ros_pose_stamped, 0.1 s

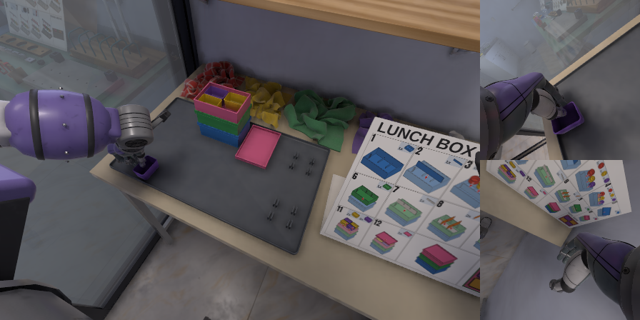R 261 -272 281, -79 -26 -55, 60 -48 -64, 46, tips 15 16 124, 21 78 125, 4 78 125, -12 79 122. L 363 444 38, 0 -6 -100, -7 -100 6, 0, tips 15 -41 125, 24 -55 126, 6 -55 126, -10 -40 65. Base. Head 24 54. Camera 135 30 567, 54 24 -81, 41 -91 0
right_pose: {position: {x: 0.2607, y: -0.2725, z: 0.2813}, orientation: {x: -0.730, y: -0.494, z: 0.453, w: 0.132}}
right_gripper: {position: 0.0463}
right_thumb: {thumb_x: 0.0151, thumb_y: 0.0164, thumb_z: 0.1238}
right_index: {index_x: 0.0210, index_y: 0.0776, index_z: 0.1254}
right_middle: {middle_x: 0.0041, middle_y: 0.0777, middle_z: 0.1250}
right_ring: {ring_x: -0.0124, ring_y: 0.0786, ring_z: 0.1218}
left_pose: {position: {x: 0.3628, y: 0.4436, z: 0.0378}, orientation: {x: 0.999, y: -0.034, z: -0.001, w: 0.031}}
left_gripper: {position: 0.0000}
left_thumb: {thumb_x: 0.0148, thumb_y: -0.0407, thumb_z: 0.1250}
left_index: {index_x: 0.0237, index_y: -0.0546, index_z: 0.1257}
left_middle: {middle_x: 0.0061, middle_y: -0.0548, middle_z: 0.1258}
left_ring: {ring_x: -0.0099, ring_y: -0.0403, ring_z: 0.0654}
base: {forward: 0.0000, left: 0.0000, turn_left: 0.000}
head: {pan: 0.419, tilt: 0.943}

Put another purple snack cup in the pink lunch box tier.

right_pose: {position: {x: 0.2607, y: -0.2727, z: 0.2812}, orientation: {x: -0.730, y: -0.494, z: 0.453, w: 0.132}}
right_gripper: {position: 0.0461}
right_thumb: {thumb_x: 0.0150, thumb_y: 0.0167, thumb_z: 0.1243}
right_index: {index_x: 0.0209, index_y: 0.0778, index_z: 0.1254}
right_middle: {middle_x: 0.0040, middle_y: 0.0776, middle_z: 0.1251}
right_ring: {ring_x: -0.0125, ring_y: 0.0787, ring_z: 0.1217}
left_pose: {position: {x: 0.3628, y: 0.4438, z: 0.0379}, orientation: {x: 0.999, y: -0.034, z: -0.001, w: 0.031}}
left_thumb: {thumb_x: 0.0170, thumb_y: -0.0592, thumb_z: 0.1167}
left_index: {index_x: 0.0217, index_y: -0.0466, index_z: 0.1217}
left_middle: {middle_x: 0.0051, middle_y: -0.0468, middle_z: 0.1208}
left_ring: {ring_x: -0.0099, ring_y: -0.0402, ring_z: 0.0629}
head: {pan: 0.419, tilt: 0.942}
